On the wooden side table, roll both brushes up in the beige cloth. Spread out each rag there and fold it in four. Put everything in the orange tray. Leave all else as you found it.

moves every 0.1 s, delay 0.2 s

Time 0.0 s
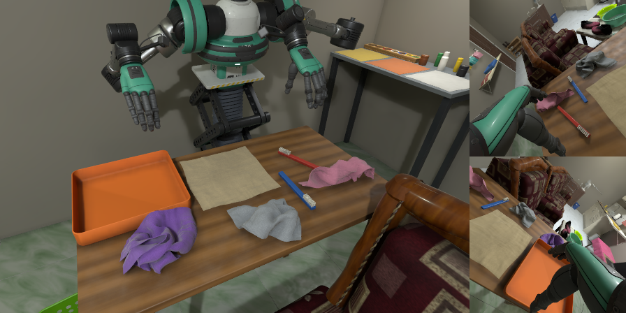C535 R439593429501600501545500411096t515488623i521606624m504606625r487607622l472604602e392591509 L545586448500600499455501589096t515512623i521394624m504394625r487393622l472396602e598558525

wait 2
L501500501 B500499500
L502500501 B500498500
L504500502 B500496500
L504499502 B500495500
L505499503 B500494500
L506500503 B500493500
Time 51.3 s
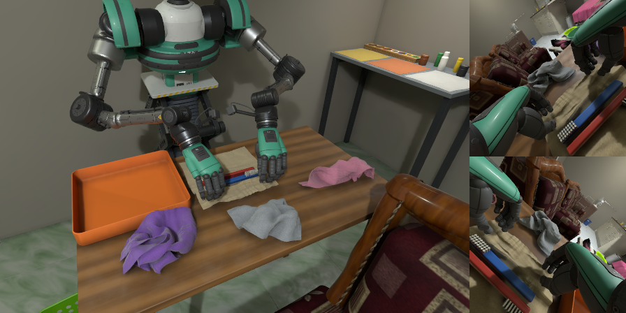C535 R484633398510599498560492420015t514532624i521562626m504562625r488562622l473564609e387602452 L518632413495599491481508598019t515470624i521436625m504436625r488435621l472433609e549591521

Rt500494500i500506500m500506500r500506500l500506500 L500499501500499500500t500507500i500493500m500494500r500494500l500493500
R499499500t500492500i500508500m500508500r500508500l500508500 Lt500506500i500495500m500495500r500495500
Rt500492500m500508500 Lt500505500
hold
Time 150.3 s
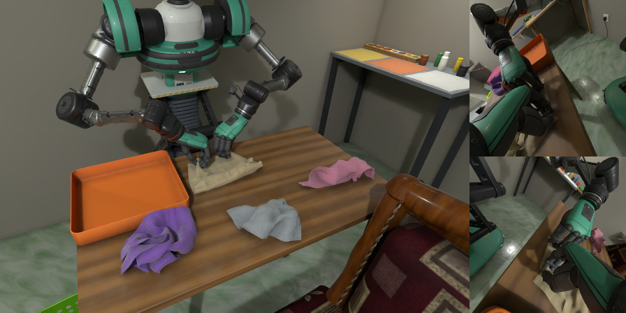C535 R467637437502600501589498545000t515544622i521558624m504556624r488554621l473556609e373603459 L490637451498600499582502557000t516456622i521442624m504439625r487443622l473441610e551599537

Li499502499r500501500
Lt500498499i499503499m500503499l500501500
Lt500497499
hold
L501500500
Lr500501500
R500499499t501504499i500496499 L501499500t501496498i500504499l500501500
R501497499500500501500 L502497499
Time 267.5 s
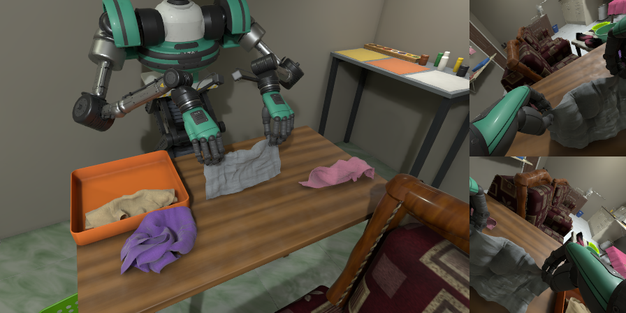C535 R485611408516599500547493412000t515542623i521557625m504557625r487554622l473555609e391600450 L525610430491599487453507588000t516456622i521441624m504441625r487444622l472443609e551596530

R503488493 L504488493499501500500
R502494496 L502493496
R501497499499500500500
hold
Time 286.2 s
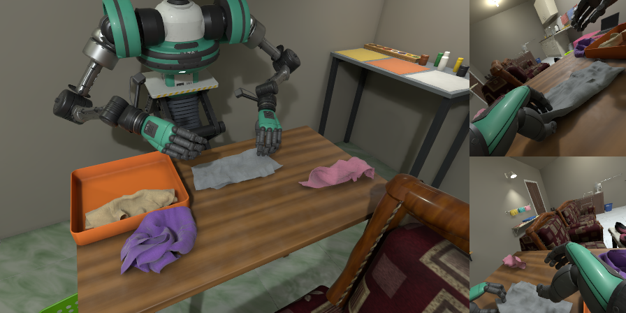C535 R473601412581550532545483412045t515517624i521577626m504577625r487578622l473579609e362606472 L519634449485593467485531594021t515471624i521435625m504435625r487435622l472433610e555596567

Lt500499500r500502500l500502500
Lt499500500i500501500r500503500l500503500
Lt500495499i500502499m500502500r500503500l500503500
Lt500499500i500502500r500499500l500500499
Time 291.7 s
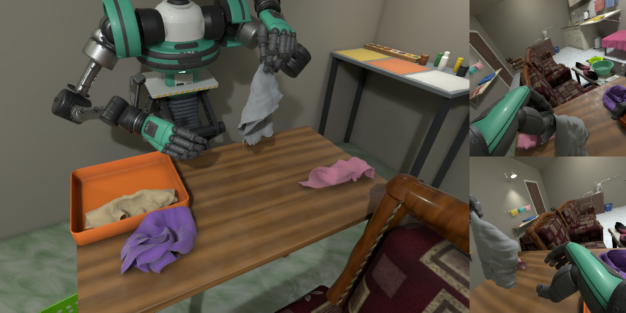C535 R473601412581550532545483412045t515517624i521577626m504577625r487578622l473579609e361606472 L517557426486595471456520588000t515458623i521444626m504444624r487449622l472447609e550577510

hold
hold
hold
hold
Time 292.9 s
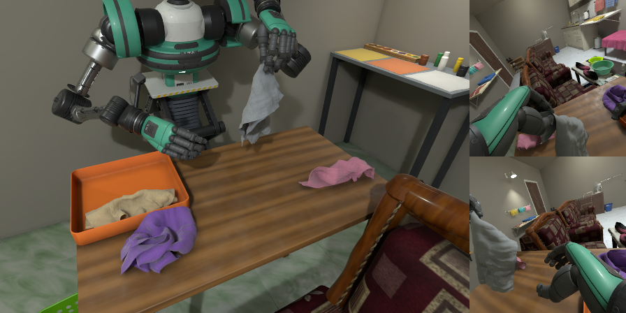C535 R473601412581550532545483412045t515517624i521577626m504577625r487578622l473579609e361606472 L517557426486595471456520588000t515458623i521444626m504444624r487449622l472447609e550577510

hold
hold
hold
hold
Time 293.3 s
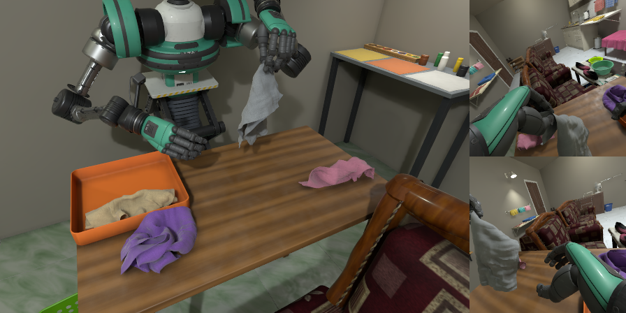C535 R473601412581550532545483412045t515517624i521577626m504577625r487578622l473579609e361606472 L517557426486595471456520588000t515458623i521444626m504444624r487449622l472447609e550577510

hold
hold
hold
hold
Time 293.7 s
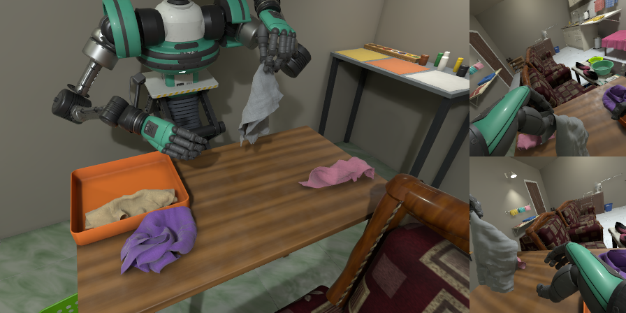C535 R473601412581550532545483412045t515517624i521577626m504577625r487578622l473579609e361606472 L517557426486595471456520588000t515458623i521444626m504444624r487449622l472447609e550577510

hold
hold
hold
hold
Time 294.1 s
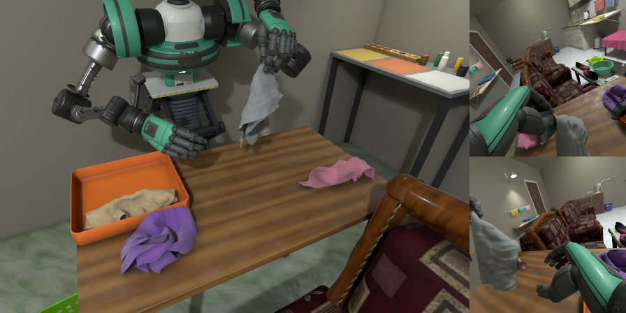C535 R473601412581550532545483412045t515517624i521577626m504577625r487578622l473579609e361606472 L517557426486595471456520588000t515458623i521444626m504444624r487449622l472447609e550577510

hold
hold
hold
hold
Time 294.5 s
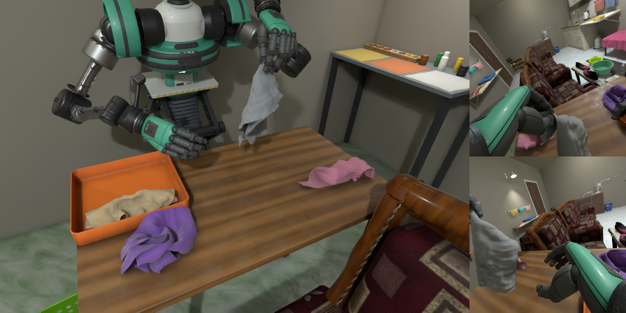C535 R473601412581550532545483412045t515517624i521577626m504577625r487578622l473579609e361606472 L517557426486595471456520588000t515458623i521444626m504444624r487449622l472447609e550577510

hold
hold
hold
hold
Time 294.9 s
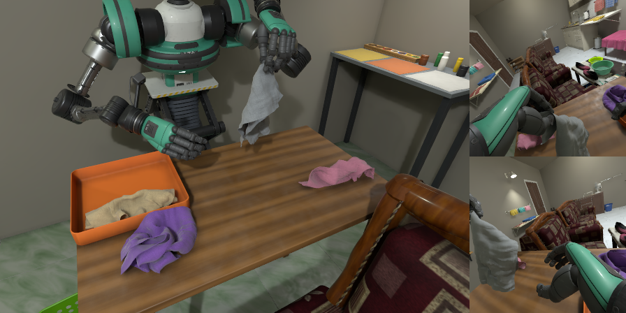C535 R473601412581550532545483412045t515517624i521577626m504577625r487578622l473579609e361606472 L517557426486595471456520588000t515458623i521444626m504444624r487449622l472447609e550577510

hold
R501499501501500498500i500499500m500499500r500499500 L499497499500503500500
R503498502503499496500l500499500 L499494498499506500500
R505498503504498495500t500501500 L499491497499509500500
R506498503505498495500i500499500r500499500l500499500 L499491497500510500500
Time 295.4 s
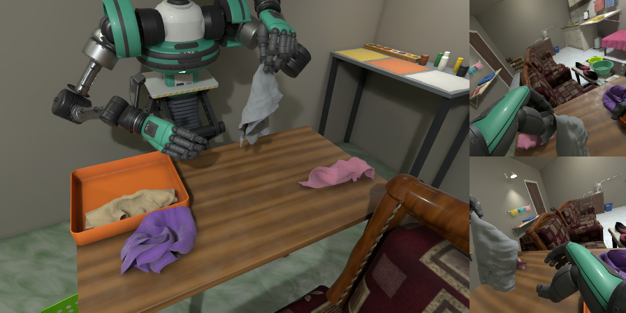C535 R473601413582548532545483412045t515517624i521577626m504577625r487577622l473579609e362606472 L517557426485595471458520589000t515458623i521444626m504444624r487449622l472447609e550577510

R507498504506498494500m500499500l500499500 L498490496500512500500
R507498504506497493500r500499500l500499500 L498489496500512500500
R508498504507497493500t500505500i500497500m500498500 L498487496499513500500
R509498504507497493500t500501500i500499500m500499500r500499500l500499500 L498487495499514500500
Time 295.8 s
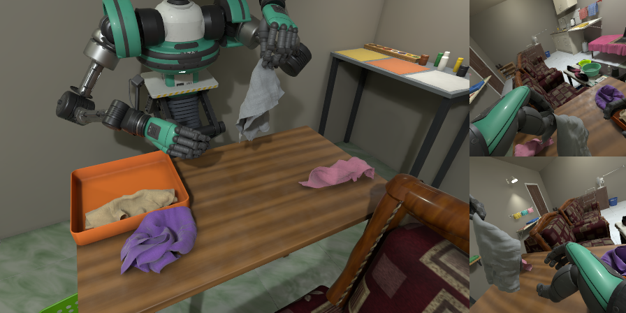C535 R475600414584540537546485412043t515518624i521576626m504576625r488576622l472578609e364608473 L516554425482595473470520593000t515458623i521444626m504444624r487449622l472447609e550576509

R509498504507498492500t500501500 L498487494500515500500
R509498505507498492500i500500499m500499500r500499500l500499500 L498486494500516500500
R509498505508498492500i500499500r500499500 L498485495500516500500
R509498505508497492500t500501500r500499500l500499500 L497486495499515501500
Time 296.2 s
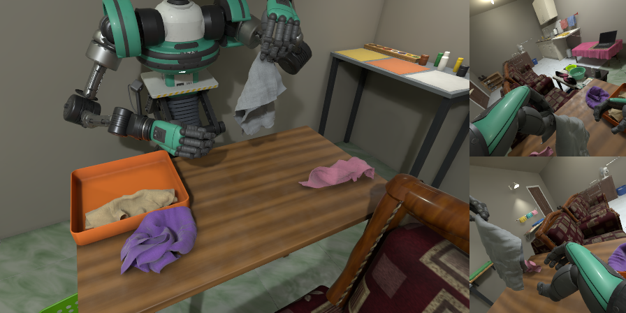C535 R479599416586525544548489413040t515520624i521574626m504574625r488575622l472577609e370612474 L515548423477595478491521597000t515458623i521444626m504444624r487449622l472447609e549572506

R509498505508497492500r500499500 L498486495499515501500
R509498505508498492500r500499500l500499500 L498486494500515500500
R509498505507498493500m500499500l500499500 L498487495500515500500
R509498504507498493500t500501500i500499500r500499500l500499500 L498487495500514500500
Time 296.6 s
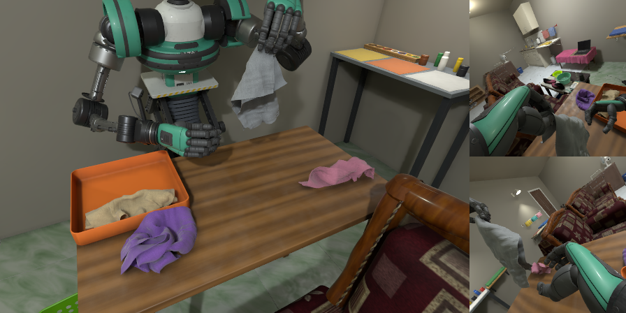C535 R482598418586513549550493414038t515520624i521573626m504574625r488574622l472576609e374614476 L514543421472594482510521597000t515458623i521444626m504444624r487449622l472447609e548568504

R508498504507498493500l500499500 L498488495499513500500
R508498504507499493500r500499500l500499500 L498489495499512500500
R506499504506499495500t500501500i500499500m500499500 L498490496500511500500
R506498504505499495500m499500500r500499500l500499500 L499491497500510500500
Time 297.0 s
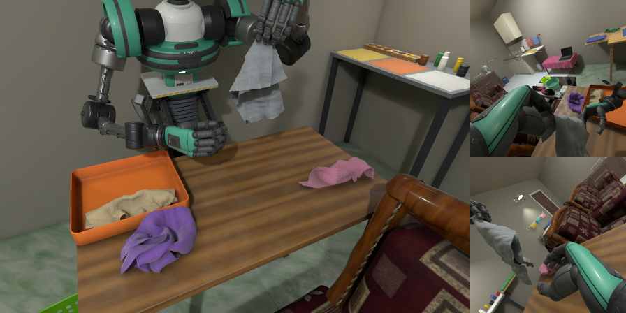C535 R486596420585497552552497415037t515521624i521572626m504573625r488573622l472575609e380618479 L513537419469594489531521592000t515458623i521444626m504444624r487449622l472447609e544561499

R505498503504499496500t500505499i500497499m500499499 L498492497500509500500
R504499502504500496500t500501500i500499500m500499500 L498493498500507500500
R502499501 L499496499500504500500
hold
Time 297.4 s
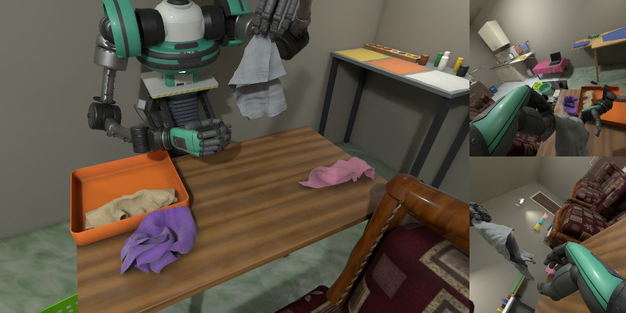C535 R489595421584488552553499415033t515524624i521570625m504572625r488572622l472574609e383619480 L512534417468594493544521587000t515458623i521444626m504443624r487449622l472447609e542556496

hold
hold
hold
hold
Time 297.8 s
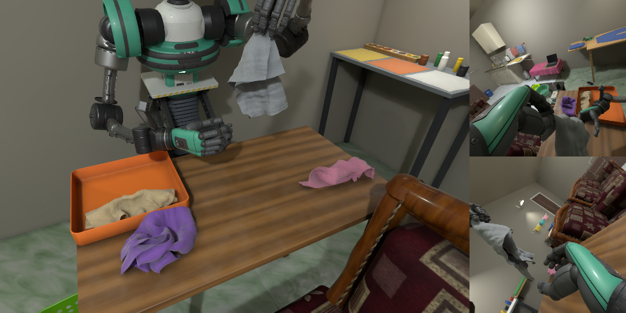C535 R489595421584486552552500415033t515523624i521571626m504571625r488572622l472574609e383620481 L512534417468594494546521586000t515458623i521444626m504443624r487449622l472447609e542556496

L500499500
hold
hold
hold
hold
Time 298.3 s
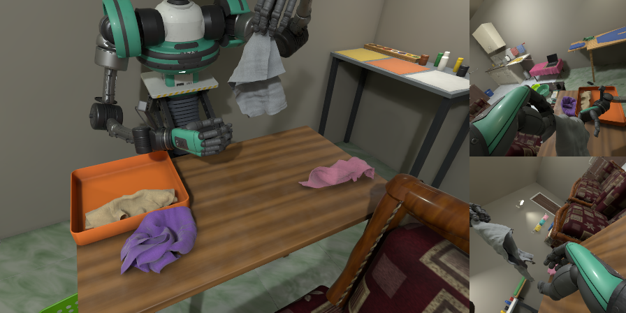C535 R489595421584486552552500415033t515523624i521571626m504571625r488572622l472574609e383620481 L512533417468594494546521586000t515458623i521444626m504443624r487449622l472447609e542555496

hold
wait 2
R501500501r500499500l500499500
R506501504t500501500m500499500
R512502509501501499500t500502500i500498500m500498500r500498500l500498500
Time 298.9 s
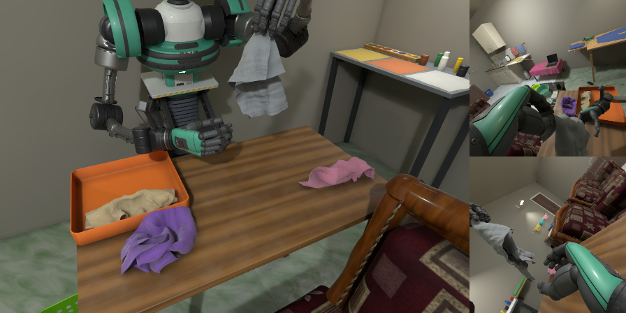C535 R489595421584486552552500415034t515523624i521571626m504571625r488572622l472574609e383620481 L512533417468594494546521586000t515458623i521444626m504443624r487449622l472447609e542555496

R516502512t500504499i500497499m500499499
R518502513501501499500t500502500i500498500m500498500r500498500l500498500
R519501512501501499500t500503500i500498500m500499500
R519501512501502498500t500500501r500498500l500498500
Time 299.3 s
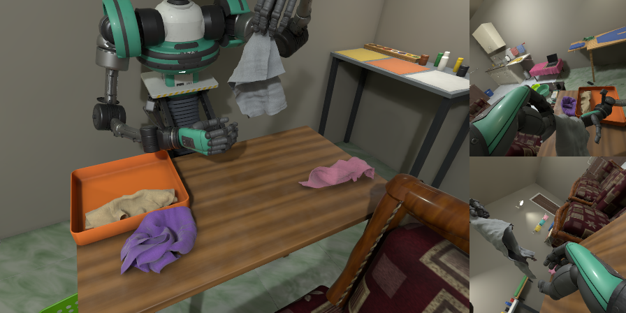C535 R495596425585484551551500414029t515525624i521568625m504570625r488570622l472572609e386621483 L512533417468594494546521586000t515458623i521444626m504443624r487449622l472447609e542555496

R518499511t500503500r500499500
R517497510501501499500t499500500
R516494508501501498500m500499500
R515494508t500499500r500499500
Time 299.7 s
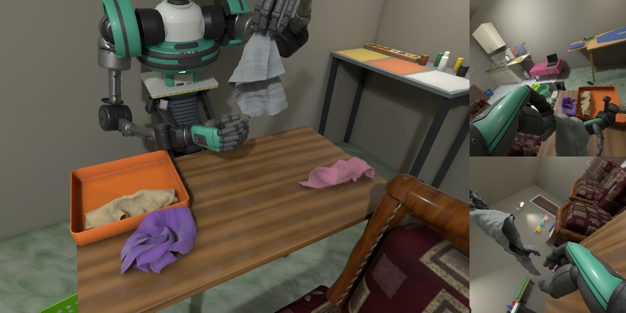C535 R503596429585482549550500413026t515527624i521567625m504569625r488569622l472570609e390622484 L512533417468594494546521586000t515458623i521444626m504443624r487449622l472447609e542555496

R513493507500501499500m500499500
R510494506500501499500
R506496503
hold
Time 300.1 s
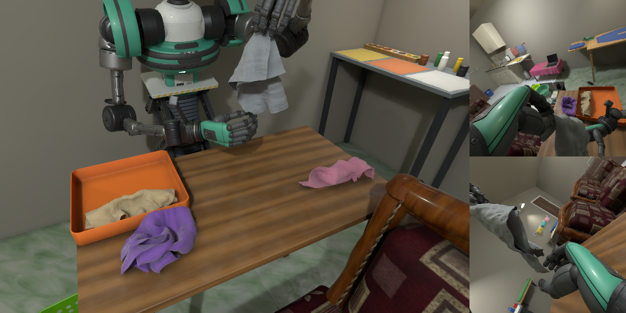C535 R508593432586480548549500413026t515526624i521567625m504568625r488568622l472570609e394622485 L512533417468594494546521586000t515458623i521444626m504443624r487449622l472447609e542555496

R500499500
hold
hold
hold
